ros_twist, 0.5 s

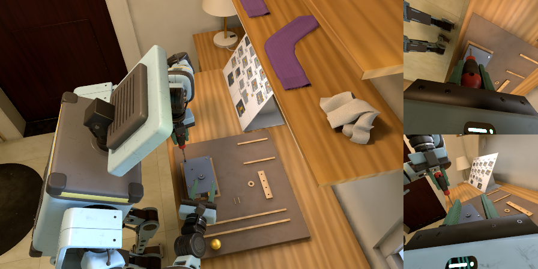R 388 -79 205, 33 94 -6, 94 -33 0, 46. L 331 123 213, 1 0 -100, 98 22 1, 33. Base. Camera 370 -632 1152, 3 63 -78, 99 -14 -7

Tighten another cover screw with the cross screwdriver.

right_twist: {linear: {x: 0.000, y: 0.000, z: 0.000}, angular: {x: 0.00, y: 0.00, z: 0.00}}
right_gripper: {position: 0.046}
left_twist: {linear: {x: 0.001, y: -0.001, z: 0.008}, angular: {x: 0.00, y: -0.02, z: 1.71}}
left_gripper: {position: 0.020}
cmd_vel: {linear: {x: 0.000, y: 0.000}, angular: {z: 0.000}}
